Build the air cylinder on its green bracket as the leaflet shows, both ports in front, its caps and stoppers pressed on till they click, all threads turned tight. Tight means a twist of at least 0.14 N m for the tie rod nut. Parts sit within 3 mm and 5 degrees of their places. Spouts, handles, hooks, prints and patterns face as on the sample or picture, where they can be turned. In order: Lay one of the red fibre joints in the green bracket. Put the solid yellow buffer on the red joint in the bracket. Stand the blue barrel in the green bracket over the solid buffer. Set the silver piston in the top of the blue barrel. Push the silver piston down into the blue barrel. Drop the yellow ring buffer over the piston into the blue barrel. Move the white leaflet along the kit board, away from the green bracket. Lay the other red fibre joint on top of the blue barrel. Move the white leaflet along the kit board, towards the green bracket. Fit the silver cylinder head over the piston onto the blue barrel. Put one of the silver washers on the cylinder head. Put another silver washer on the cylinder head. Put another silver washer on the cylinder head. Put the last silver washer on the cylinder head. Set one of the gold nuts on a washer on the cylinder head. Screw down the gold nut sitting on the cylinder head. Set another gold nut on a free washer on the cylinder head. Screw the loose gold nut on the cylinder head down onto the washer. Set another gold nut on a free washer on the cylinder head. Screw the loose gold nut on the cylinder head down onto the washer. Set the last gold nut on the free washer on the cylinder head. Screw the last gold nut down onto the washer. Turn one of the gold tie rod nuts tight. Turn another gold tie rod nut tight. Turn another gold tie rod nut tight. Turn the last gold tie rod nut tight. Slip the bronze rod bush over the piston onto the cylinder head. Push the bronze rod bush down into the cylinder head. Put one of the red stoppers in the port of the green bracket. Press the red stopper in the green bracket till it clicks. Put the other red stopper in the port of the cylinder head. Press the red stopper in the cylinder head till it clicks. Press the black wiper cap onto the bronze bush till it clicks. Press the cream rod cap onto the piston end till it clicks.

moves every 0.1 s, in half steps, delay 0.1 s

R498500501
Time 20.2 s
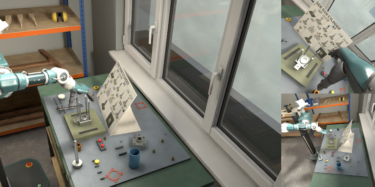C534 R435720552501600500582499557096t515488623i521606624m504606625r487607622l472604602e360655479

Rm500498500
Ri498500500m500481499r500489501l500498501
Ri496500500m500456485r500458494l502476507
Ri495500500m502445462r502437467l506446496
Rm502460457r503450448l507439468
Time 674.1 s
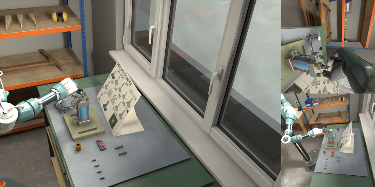C534 R429720566547573550428500569011t515528625i515565625m507544574r490540566l479539559e377679462

hold
hold
hold
R499486503500506500500t500499500i500501500
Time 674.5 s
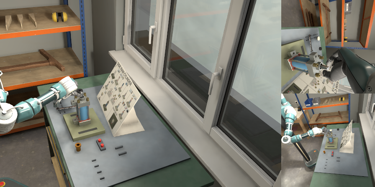C534 R429719566547573550428499569011t515528625i515565625m507544574r490540566l479539559e377680462

R498472505500512500500e491508499
R490468514499518498500e487518505
R483472525499522498500e494516506
R475488543500526500500e506510511
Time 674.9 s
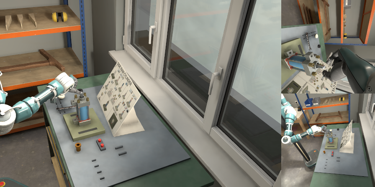C534 R427714568553573543437500577012t515527625i515566625m507544574r490540566l479539559e375682463

R470508555500530500500e509520520
R475526549500528500500
R481534532500524500500
R490532514500516500500
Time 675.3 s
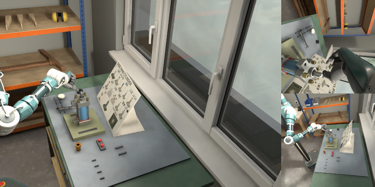C534 R423718577560573532453500588013t515527625i515566625m507544574r490540566l479539559e375688467

R493526505500512500500
R498516501
R498506501
hold
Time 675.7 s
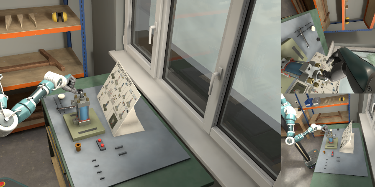C534 R423722577562573529457500590013t515527625i515566625m507544574r490540566l479539559e372692469

hold
R496510499501498497500
R495522498
R495528498500498500500
R496526499500498500500
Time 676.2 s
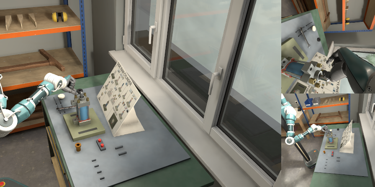C534 R423725577562573530457500590013t515527625i515566625m507544574r490540566l479539559e371692468

R498524501
R496522501
R499514503
hold
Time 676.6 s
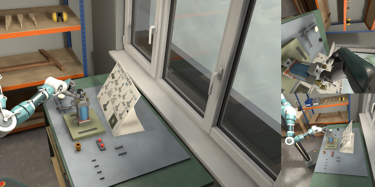C534 R422730577562573530456500590012t515528624i515566625m507544574r490540566l479539559e370693468

hold
hold
Rt500505500i500496500
hold
Rt500505500i500496500
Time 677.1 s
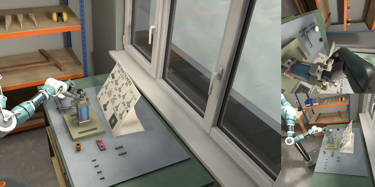C534 R423730577562573530456500590008t515531625i515563625m507544574r490540566l479539559e370693468

Rt499505500i500496500
Rt499505500i500496500
Rt500500499i501496500
Rt500499499i500495500
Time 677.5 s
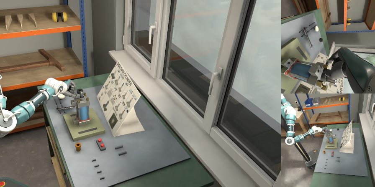C534 R423730577562573530456500590003t515534625i516560626m507544574r490540566l479539559e370693468

Rt501511497i501492497r500500499
Rt503528490i504477490m500500497r500500497l500501498
Rt506541479i508465479l501500497
Rt506543476i508462476m500500497r500500497l501500497
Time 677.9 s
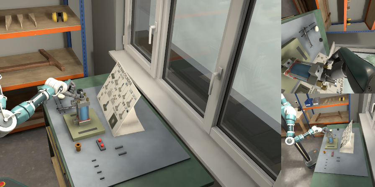C534 R423730577562573530456500590000t515536624i517557625m507544572r490540564l479540558e370693468

Ri508462475m500500497r500500497l501500498
Rm500500497r500500497l500500498
Rm500500497r500500497l500500498
Rm500500497r500500497l500500498
hold
R496498501500502500500m500500497r500501497l500501498
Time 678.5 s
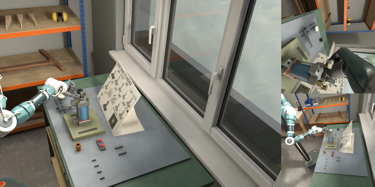C534 R423730577562573530456500590000t515536624i516557625m507544567r490540559l479539554e370693468

R497498503500514500500
R496498506500526500500m500500497l500501498
R496498506500534500500
R496496508500536500500t507542475m500501498r500502499l500501499
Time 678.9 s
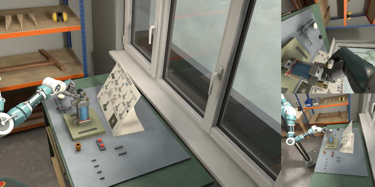C534 R422730577565573521470500595000t514536624i516557625m507544564r490541557l478541551e361701474

R498496507500536500500
R498496507499536498500
R498496507499536498500
R498496507500536500500e452538563
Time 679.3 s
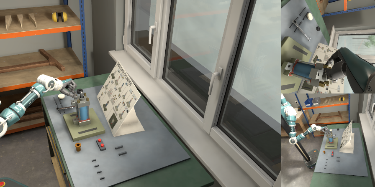C534 R422730577568573503495500600000t514536624i516557625m507545563r490542556l478541551e349713486

R500496506500536500500e468528554
R500496506499536498500t508543475i508464477e482522546
R500496506499536498500e488520544
R500496506499536498500e492516545
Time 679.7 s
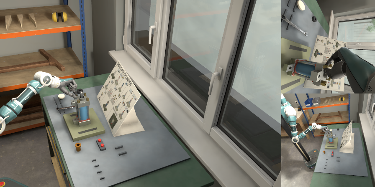C534 R422731577567573486521500598000t514535624i516556625m507545563r490542556l478541551e343718496

R500496506499536498500e498514543
R502494506499534498500e504512541
R501494504500522500500
hold
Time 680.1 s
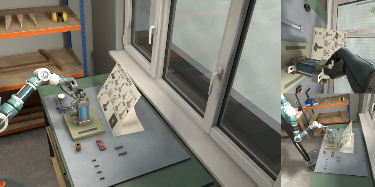C534 R423731578562573471541501591000t514535624i517556624m507545563r490542556l478541551e342720504

hold
R499494504499512498500e512502511
R500496506499524498500e519506523
R500496506499530498500e522506533
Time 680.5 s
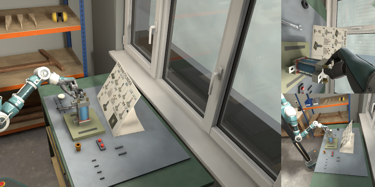C534 R423731578559573466549501587000t514535624i517556624m507545563r490542556l478541551e344721506

R502494506500532500500e526506533
R502494506500532500500t510543475e531504534
R502494506499528498500e530502532
R499494504499518498500
